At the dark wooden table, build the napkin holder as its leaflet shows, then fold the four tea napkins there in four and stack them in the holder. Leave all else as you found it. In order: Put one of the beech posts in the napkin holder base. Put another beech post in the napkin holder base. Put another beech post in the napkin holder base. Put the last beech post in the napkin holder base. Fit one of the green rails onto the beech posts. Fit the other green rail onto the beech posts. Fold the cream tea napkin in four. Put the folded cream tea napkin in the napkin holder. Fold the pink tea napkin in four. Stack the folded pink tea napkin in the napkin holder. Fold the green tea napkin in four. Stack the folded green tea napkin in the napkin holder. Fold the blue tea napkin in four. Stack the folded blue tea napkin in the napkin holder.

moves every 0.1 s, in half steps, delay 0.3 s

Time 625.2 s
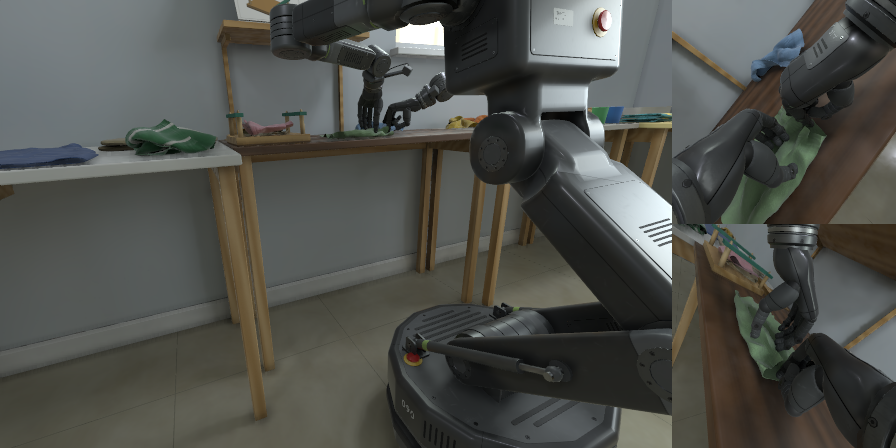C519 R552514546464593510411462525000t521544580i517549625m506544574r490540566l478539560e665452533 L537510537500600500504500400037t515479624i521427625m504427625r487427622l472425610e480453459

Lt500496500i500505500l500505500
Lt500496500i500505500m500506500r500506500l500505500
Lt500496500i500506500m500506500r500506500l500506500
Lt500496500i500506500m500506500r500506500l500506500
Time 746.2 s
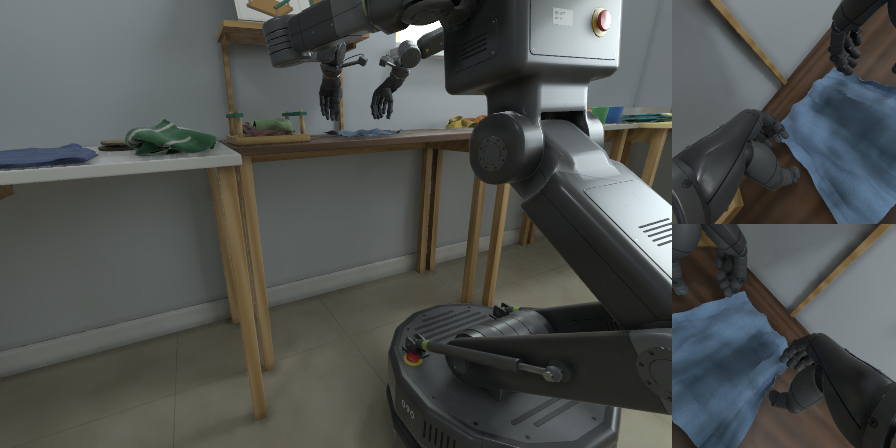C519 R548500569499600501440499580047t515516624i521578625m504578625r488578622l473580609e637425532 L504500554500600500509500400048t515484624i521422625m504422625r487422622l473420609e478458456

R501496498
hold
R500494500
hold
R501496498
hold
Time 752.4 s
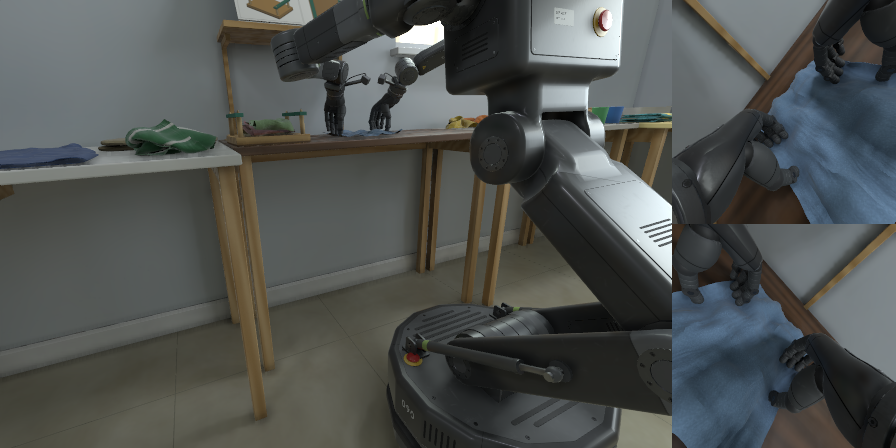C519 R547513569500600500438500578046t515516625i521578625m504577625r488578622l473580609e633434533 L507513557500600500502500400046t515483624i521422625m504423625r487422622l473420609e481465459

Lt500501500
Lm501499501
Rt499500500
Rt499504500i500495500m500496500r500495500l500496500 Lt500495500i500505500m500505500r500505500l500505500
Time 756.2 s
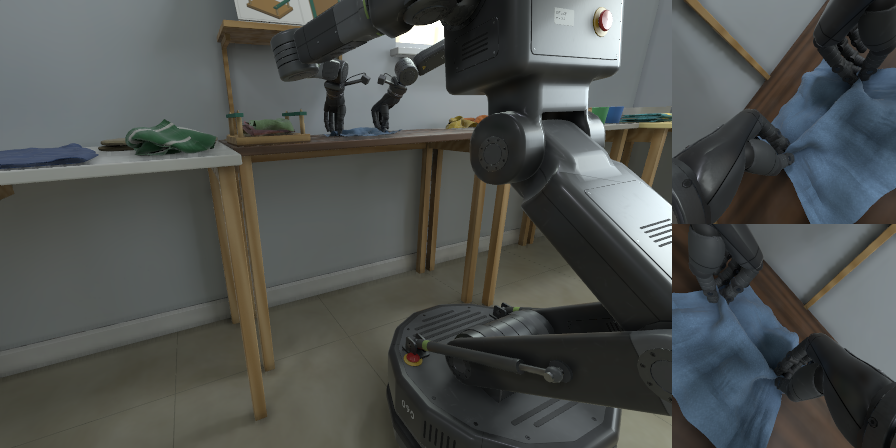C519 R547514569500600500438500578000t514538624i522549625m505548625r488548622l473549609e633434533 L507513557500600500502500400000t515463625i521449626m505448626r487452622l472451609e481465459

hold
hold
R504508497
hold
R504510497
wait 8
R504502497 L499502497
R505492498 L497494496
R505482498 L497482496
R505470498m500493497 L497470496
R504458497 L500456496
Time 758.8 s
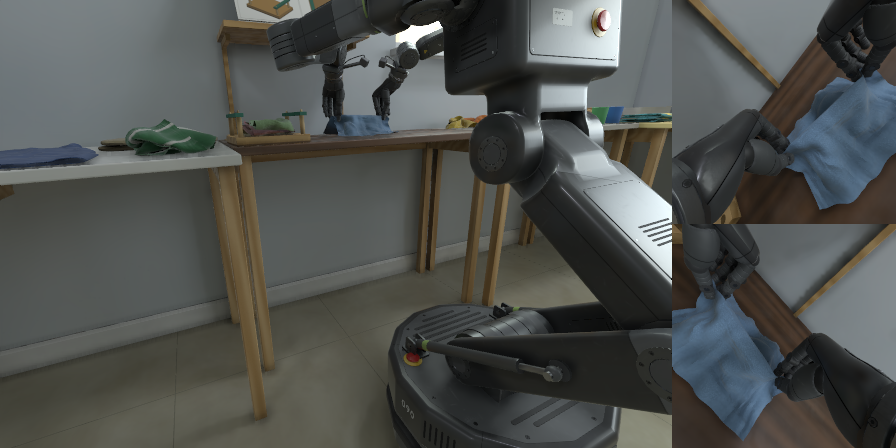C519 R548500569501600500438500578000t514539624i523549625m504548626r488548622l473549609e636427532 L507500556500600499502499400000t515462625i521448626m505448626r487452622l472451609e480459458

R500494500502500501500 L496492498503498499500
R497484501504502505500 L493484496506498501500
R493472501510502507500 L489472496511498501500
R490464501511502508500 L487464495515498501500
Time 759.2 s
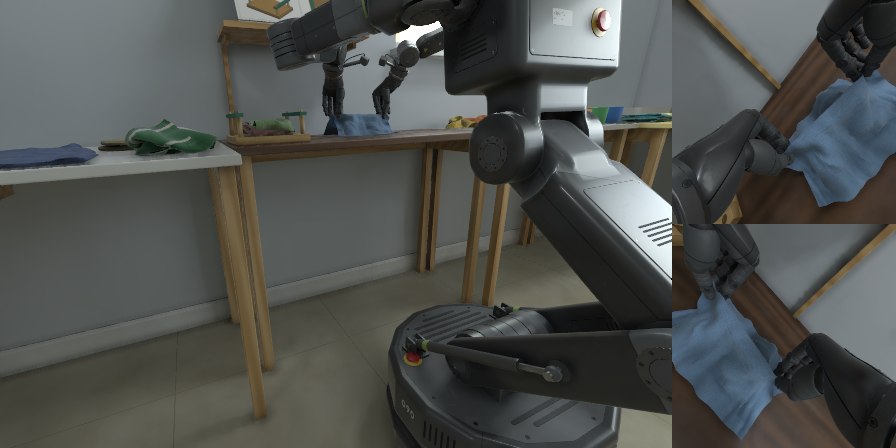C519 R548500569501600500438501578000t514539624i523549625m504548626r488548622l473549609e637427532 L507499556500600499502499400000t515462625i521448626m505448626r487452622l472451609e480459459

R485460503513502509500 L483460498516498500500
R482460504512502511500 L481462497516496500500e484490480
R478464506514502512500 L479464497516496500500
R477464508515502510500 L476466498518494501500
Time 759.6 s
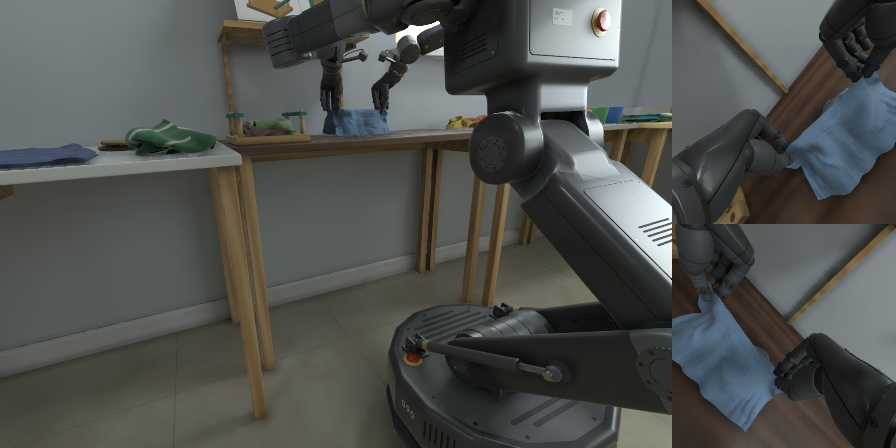C519 R545494570496600505439493579000t514539624i523549625m504548626r488548622l473549609e637425532 L505494556499600507504507400000t515462625i521448626m505448626r487452622l472451609e478458456

R473468508515502510500 L473468499517494502500
R471470507513502509500 L471470498517494502500
R468474508513502509500 L469472499517494502500
R467478510515504510500e473498495 L469476499518494501500
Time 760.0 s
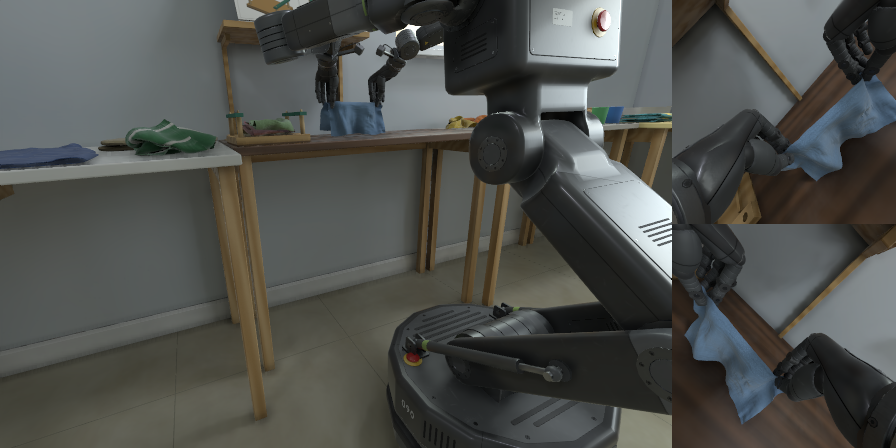C519 R541488572489598514441482579000t514539624i523549625m504548626r488548622l473549609e636423531 L500488557499598518507518402000t515462625i521448626m505448626r487453622l472451609e474457452

R466484509515504510500 L466482500517492502500
R463488509515504510500m501493496 L465486501517492502500
R468490508511504508500 L470492502515494501500
R477492505508504507500 L478494502511496501500
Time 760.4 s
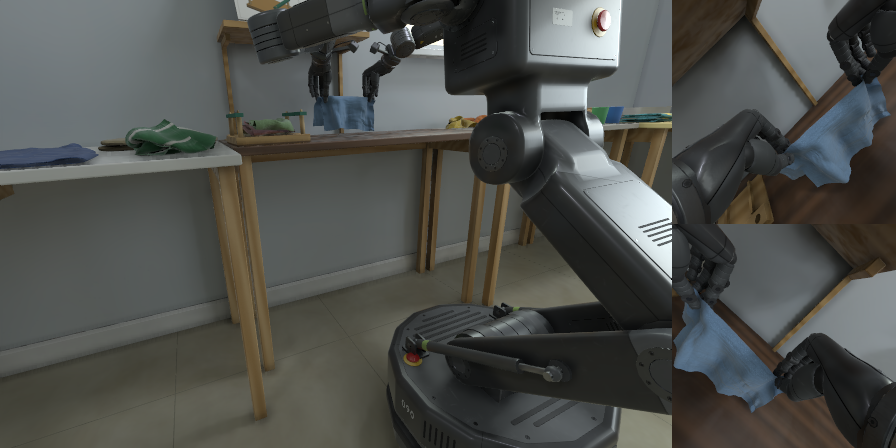C519 R534483574483596523444471578000t514539624i523549625m504548626r488548622l473549609e633422530 L494483557497596528510528405000t515462625i521448626m505449626r487453622l472451609e472457447

R489496503504502505500 L491496500506498501500
L498494499
R504498500
hold
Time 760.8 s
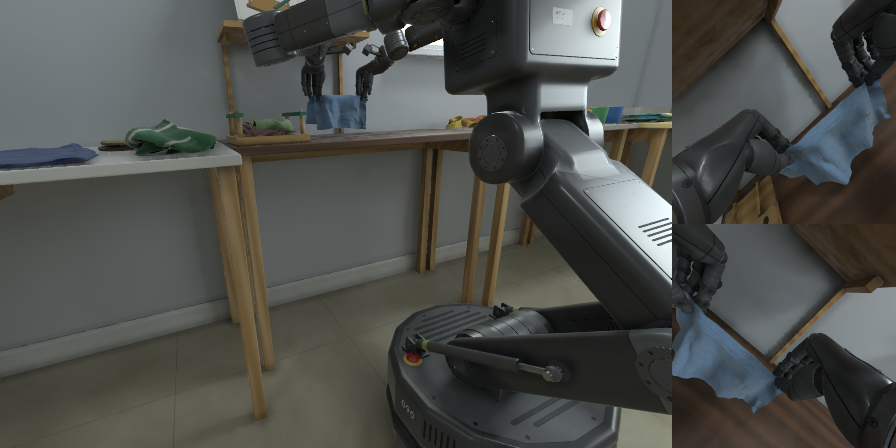C519 R528481575479593530447464577000t514539624i523549625m504548626r488548622l473549609e627423530 L488482558495593536513537408000t515462625i521448626m505449626r487453622l472451609e470459444

hold
hold
hold
L503498499
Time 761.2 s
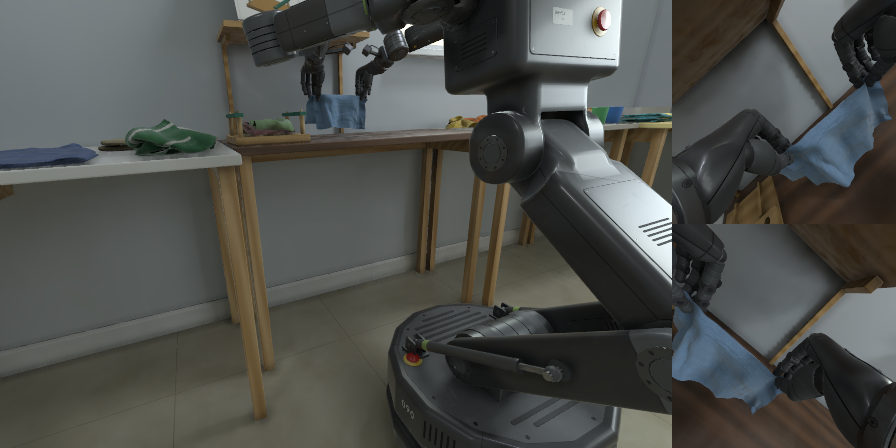C519 R528481576479593530448463577000t514539624i523549625m504548626r488548622l473549609e627424530 L488481558494593537514537408000t515462625i521448626m505449626r487453622l472451609e470459443

R504498500
R504500500
L503498499
hold
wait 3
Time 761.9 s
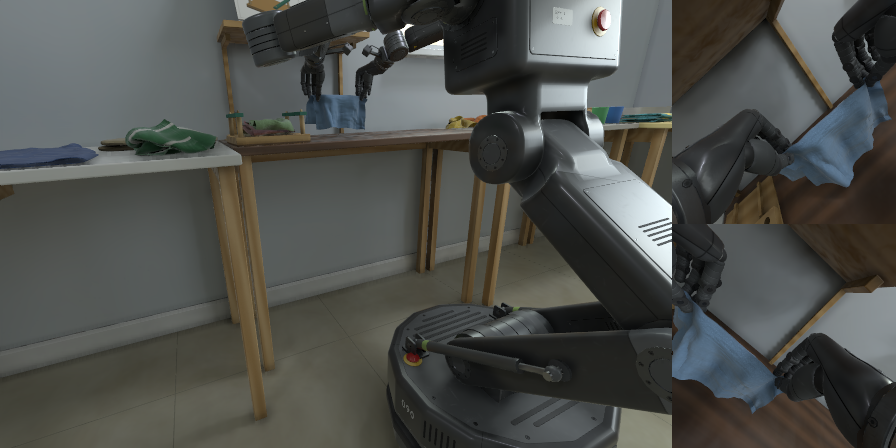C519 R528482576479593530447463577000t514539624i523549625m504548626r488548622l473549609e627424530 L488481558494593537514537408000t515462625i521448626m505449626r487453622l472451609e470459443

R505502498 L504504497
R506510494 L505510496
R508518489 L506518489
R510520482502500501500 L509522484
R514518478 L512520477502500501500
R515514472 L515514472
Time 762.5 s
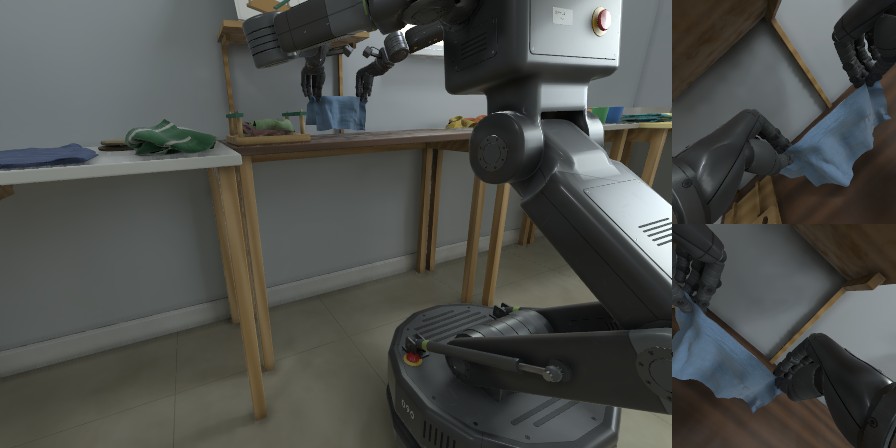C519 R528483575479593530448463577000t514539624i523549625m504548626r488548622l473549609e627424530 L489483558495593537514537408000t515462625i521448626m505449626r487453622l472451609e470460443

R516510470 L515508469
R516508470 L515508469
R516508470 L515508469
R516508470 L515510469
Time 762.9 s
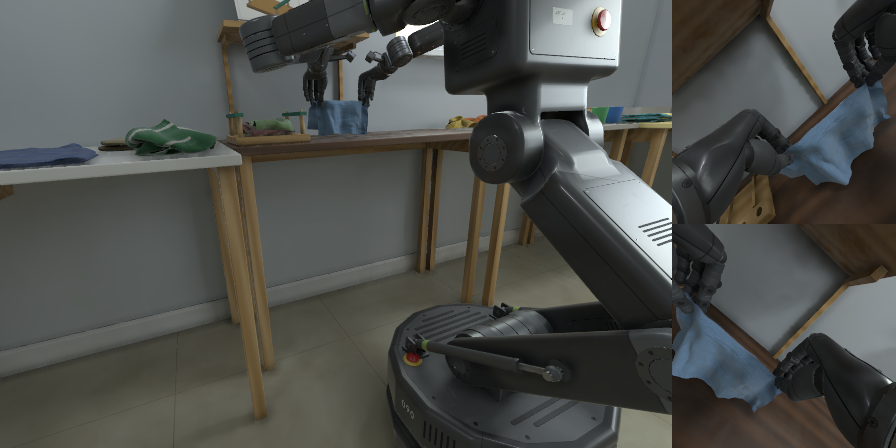C519 R530487571478593531448462576000t514539624i523549625m504548626r488548622l473549609e629426531 L491487553494593537514538408000t515462625i521448626m505449626r487453622l472451609e469462440

R515508469 L515508469e491500479
R516510470 L515510467
R516510470502500501500 L515510469502500501500
R515510472 L516510470
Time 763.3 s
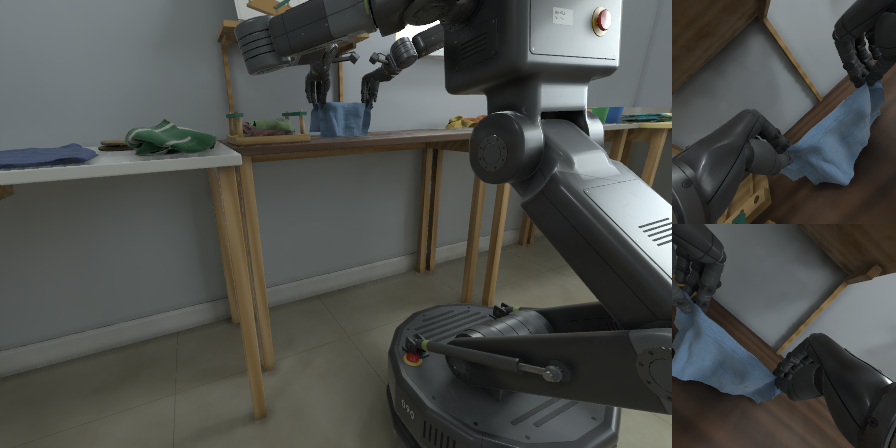C519 R533489566478593531448462576000t514539624i523549625m504548626r488548622l473549609e631426531 L493489548494592538514538409000t515462625i521448626m505449626r487453622l472451609e468464436

R516514470 L515512472
R515514472 L515512472
R513512475 L511510476
R510506482502500501500 L510506482501500498500
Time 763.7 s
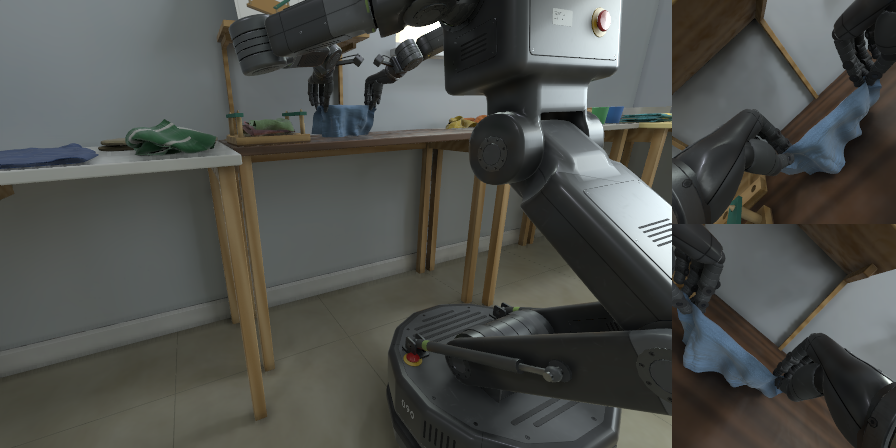C519 R535491560478592532448461576000t514539624i523549625m504548626r488548622l473549609e633427532 L496491542494592538514539409000t515462625i521448626m505449626r487453622l472451609e466465431

L506502489
R505500496
hold
hold
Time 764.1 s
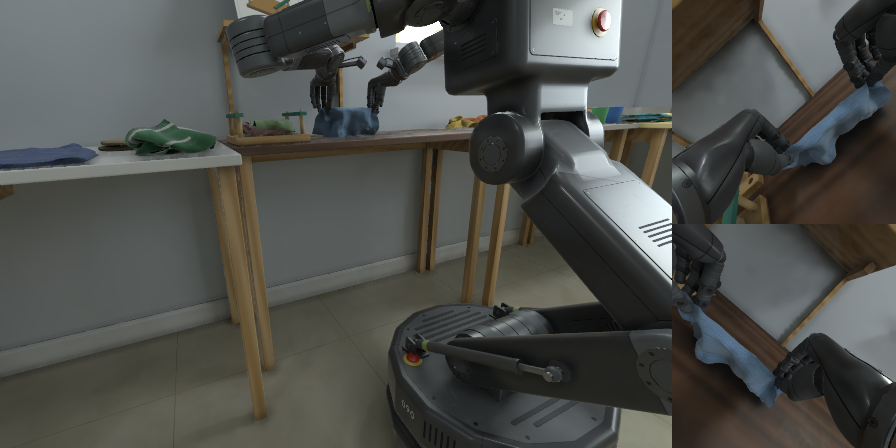C519 R537493556478592533448461576000t514539624i523549625m504548626r488548622l473549609e634428532 L497493538494592539514539409000t515462625i521448626m505449626r487453622l472451609e466466428

hold
R505500496 L506500494
R506504489e496494498 L507502488501500503500
R511510481e500500500 L511508481
R512512474e497506501 L512510474502500501500
R514514474502500501500e501510503 L514514474502500501500
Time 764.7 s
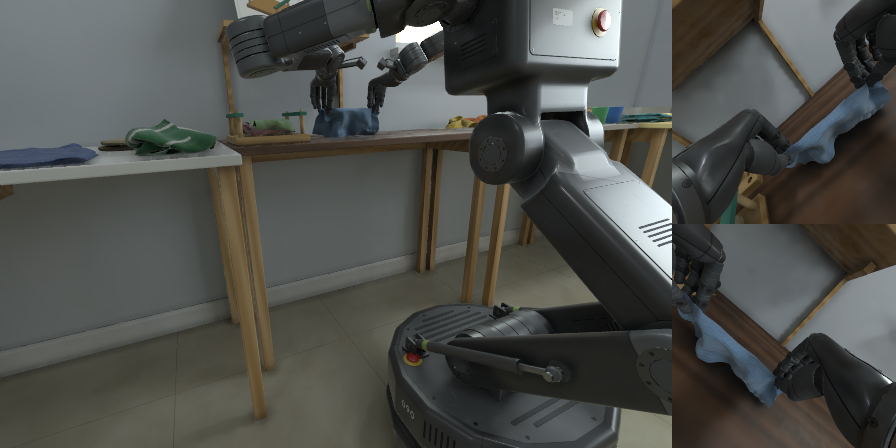C519 R537493556478592533448460576000t514539624i523549625m504548626r488548622l473549609e634428532 L498494538495592539514539409000t515462625i521448626m505449626r487453622l472451609e466466427

R514516474 L514516474
R514518474502500501500 L514516474502500501500
R514518474502500501500 L513516473
R513518475 L513518475504500500500
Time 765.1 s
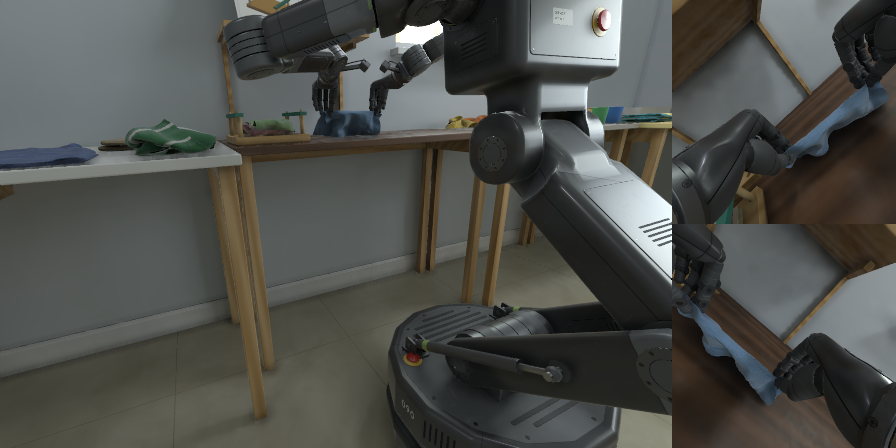C519 R539496552477592533448460576000t514539624i523549625m504548626r488548622l473549609e633428532 L499496534494592540514540409000t515462625i521448626m505449626r487453622l472451609e465467424

R513518475504500502500 L511518476
R512520477 L511520476
R513522475504500502500 L512520474502500501500
R512520477 L513520475504500502500
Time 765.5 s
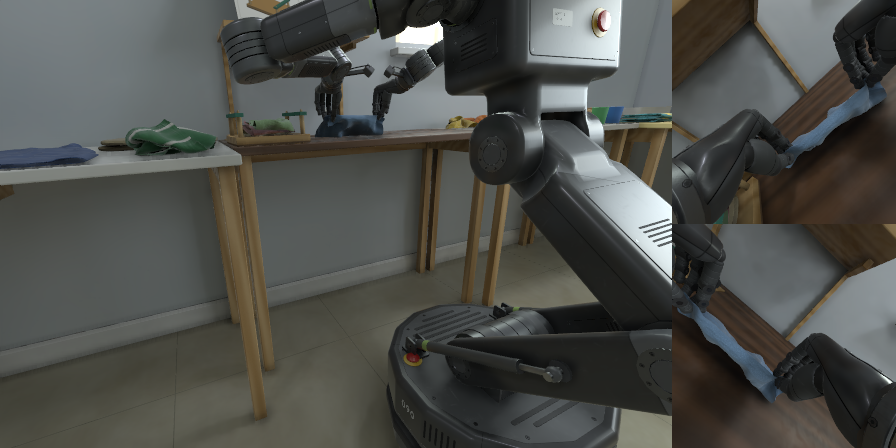C519 R541500547477591534449459575000t514539624i523549625m504548626r488548622l473549609e633431533 L502500529493591541514541410000t515462625i521448626m505449626r487453622l472451609e465470421

R513520475504500502500 L513520475
R513520475 L512520477504500500500
R513520475503500504500 L511520476504500500500
R512520477503500504500 L512520477e500504479
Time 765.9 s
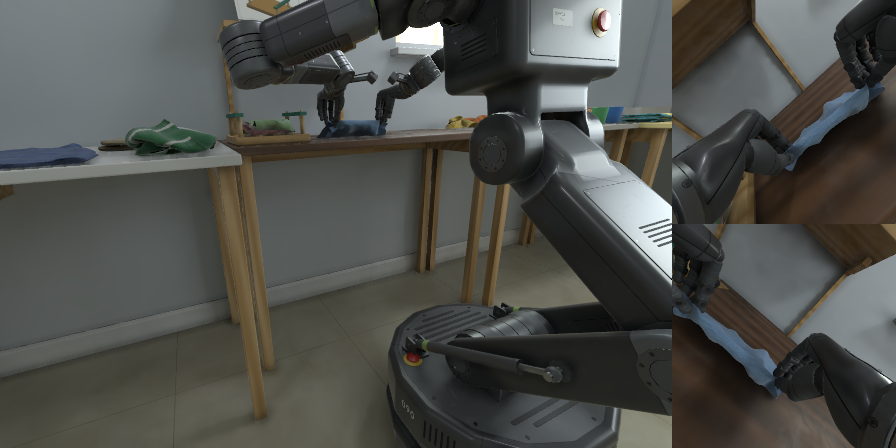C519 R543504543476590536449457574000t514539624i523549625m504548626r488548622l473549609e633434533 L503504525493590543513543411000t515462625i521448626m505449626r487453622l472451609e465472417

R511520476e476494494 L512518474504500502500e501502482
R510514478504500502500e465474490 L511512479
R510510482e467468489 L510510482
Re483482493
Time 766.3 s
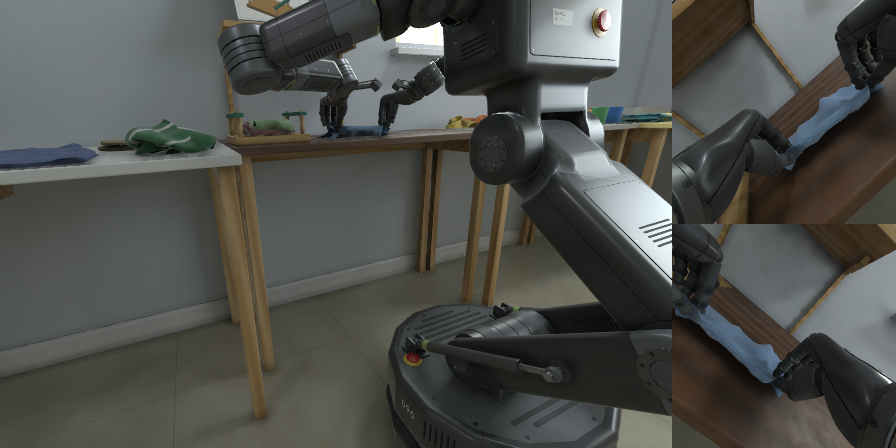C519 R545508538474589537450455574000t514539624i523549625m504548626r488548622l473549609e632438534 L505508521493589545513546412000t515462625i521448626m505449626r487453622l472451609e465474413

hold
hold
hold
hold
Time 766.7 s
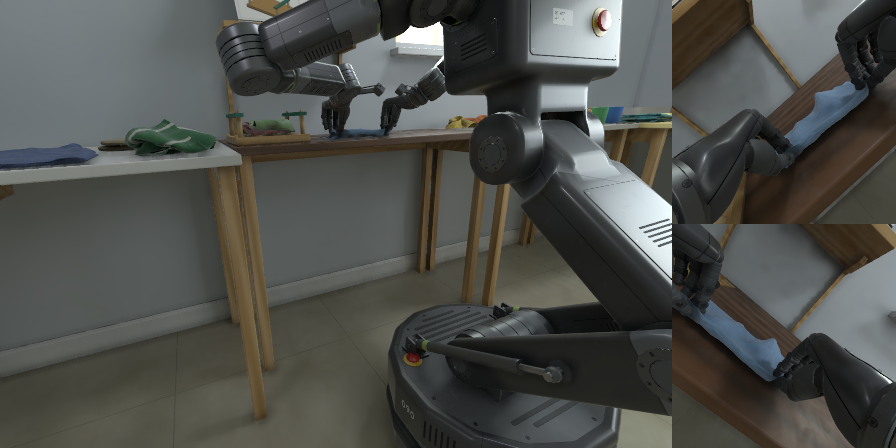C519 R546510535474588539450453573000t514538624i523549625m504548626r488548622l473549609e626433532 L507510518492588546513547413000t515462625i521448626m505449626r487453622l472451609e466474411

hold
Ri497488495
Rt502514495i498495498m501499498r499504500l499505500 Lt502483494i499507497m499501498r500496500l499496501
Rt501500499i499509501m500510500r500511500l498513501 Lt501498498i500495499m499493499r500487500l499489501
Rt501491500i500515500m500513500r500514500l498517500 Lt500508499i500487500m500487500r500484500l500482501
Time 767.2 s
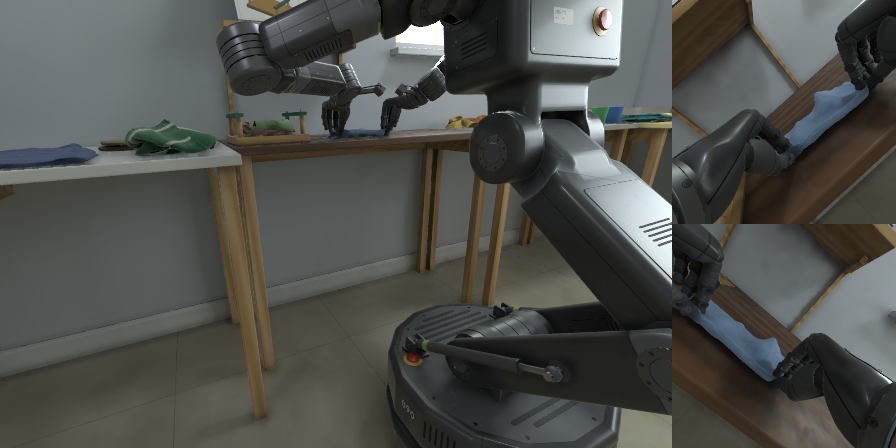C519 R546510535474588539450453573000t514539624i523549625m504548626r488548622l473549609e626433532 L507510518492588546513547413000t515462625i521448626m505449626r487453622l472451609e466474411

Rt502489501i499517501m500514500r501510499l500512500 Lt500511500i500486500m500487500r501490499l501487499
Ri499512498m500510500r500509500l501506499 Li500489499m500492500r500492499
Ri499505499l502504499 Li500496499r500496500l501497499
Rt500499500 Lt500501500
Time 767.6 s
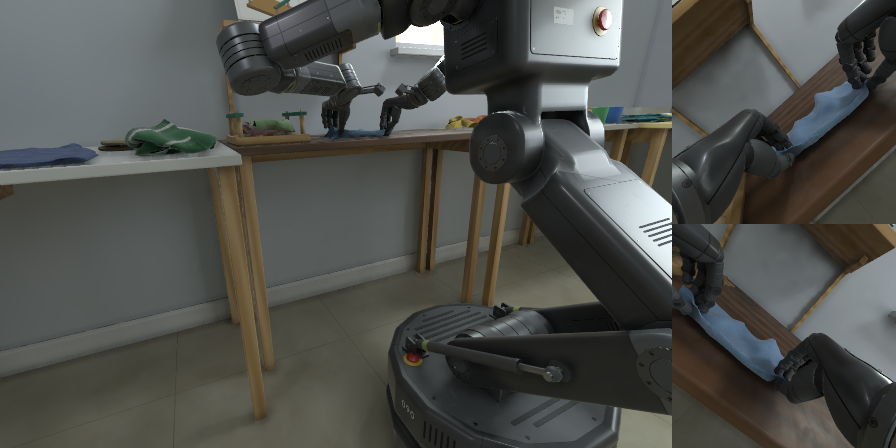C519 R546510535474588539450453573008t515534624i522557627m504558625r487559622l471563610e626433532 L507510518492588546513547413011t515465624i521441626m504439625r487439622l471437610e466474411

hold
hold
Lm500501500
hold
hold
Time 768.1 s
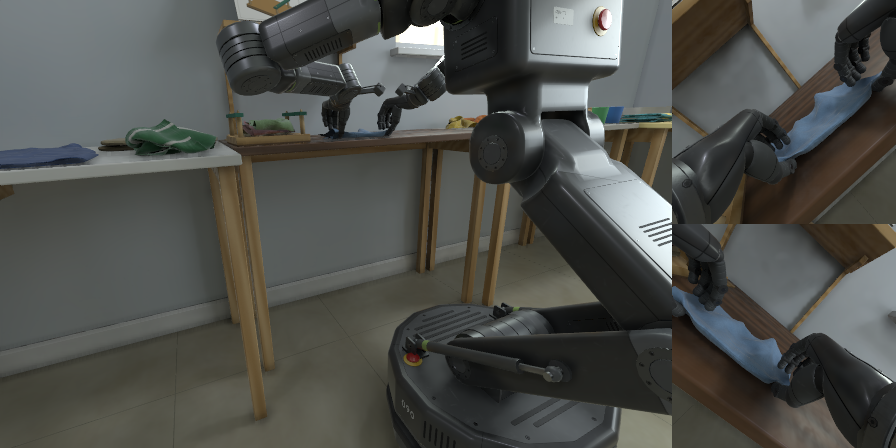C519 R546510535474588539450453573023t515528625i521566625m504566625r487566622l473569609e626433532 L507510518492588546513547413023t515472624i521434625m504434625r487434622l473432609e466474411

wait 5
R506494494 L504494493
R508488489 L505488487503502499500
R513480484498500499500 L504480480
R514474483496500498500 L504474475
R514468483495500497500 L506470476496500498500
R512466486493502496500 L509468480494500499500
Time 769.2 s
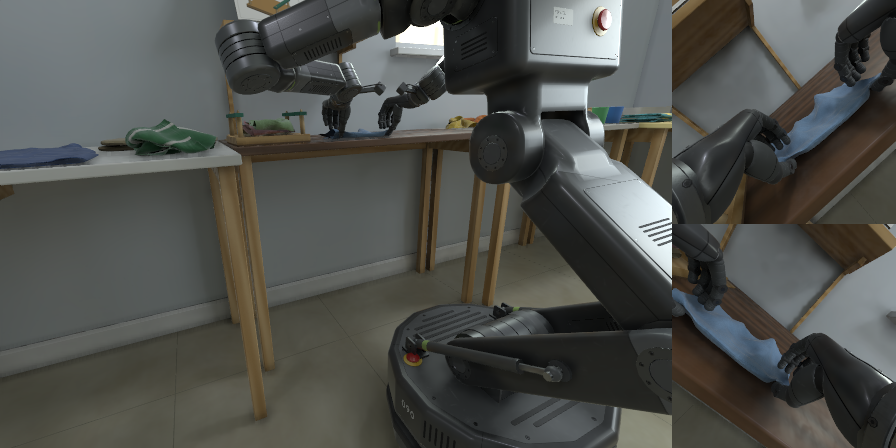C519 R547509534474589538450453573023t515528625i521566625m504566625r487566622l473569609e626433532 L507509516493588547513547413023t515472624i521434625m504435625r487434622l473432609e465474410

R512464491492502493500 L508466486491502500500
R511462497490500493500 L507464490491504500500
R510462503489498492500 L505462496487506500500
R510464507486498492500 L504462500485508499500
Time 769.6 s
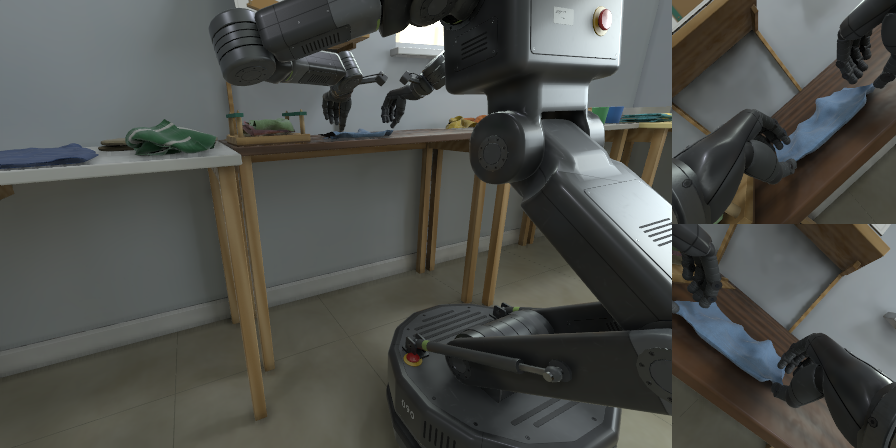C519 R549504531476590535450457575023t515528625i521566625m504566625r487566622l473569609e629428531 L508504512494589545513545412023t515472624i521434625m504435625r487434622l473432609e464470407

R507468508488498493500 L505466503487508500500
R506474506491500495500 L504474502491508500500
L503484499
L501492498498502499500
